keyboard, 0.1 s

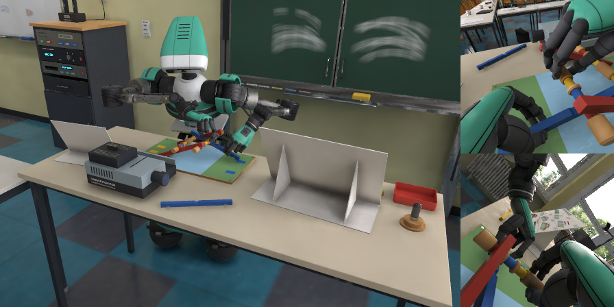R -78 613 1460, 24 90 -37, 83 -38 -40, 16, tips 15 29 124, 24 60 126, 6 60 125, -10 42 56, -22 41 51. L 4 675 1482, -46 86 21, 40 -1 92, 9, tips 15 -35 124, 24 -58 125, 6 -59 125, -10 -43 56, -22 -41 51. Base. Camera 715, 1 42 91, 100 -2 0

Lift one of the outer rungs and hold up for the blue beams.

R> x15 L> f2 x9
